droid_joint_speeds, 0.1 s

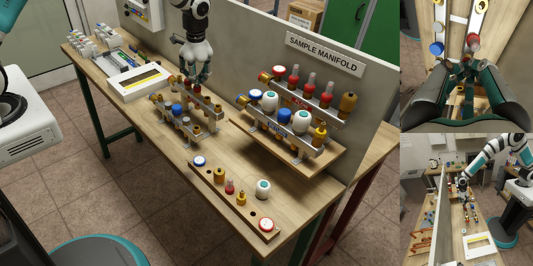R joints 2 38 94 0 48 40, 636 -23 185, -1 0 -100, 74 -67 0, 10, tips 0 -12 146, 10 -8 145, 13 4 145, 2 13 144, -11 3 145. Torso joints 841. Base. Camera 93 -744 768, 45 59 -68, 78 -62 -2

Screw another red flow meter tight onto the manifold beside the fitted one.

[0.00, -0.01, 0.02, -0.01, -0.02, 0.14, 0.85, 0.010, -0.010, 0.000, 0.000, 0.000, 0.000, 0.000, 0.000, 0.000, -0.009, 0.001, 0.000, 0.001, -0.017, -0.001, 0.000, 0.000, 0.000, 0.00]
